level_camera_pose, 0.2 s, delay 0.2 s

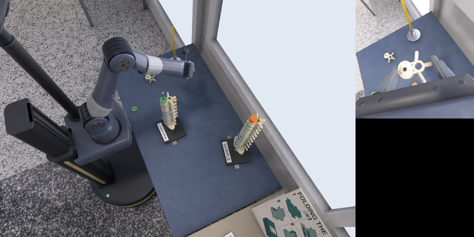R -16 1028 778, -11 78 62, 98 -1 19, 74. Base. Camera 1287, -3 91 42, 100 3 0
R496757445489578562598499519074 B500500500

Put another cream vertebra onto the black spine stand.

R494737428481578559595500530064
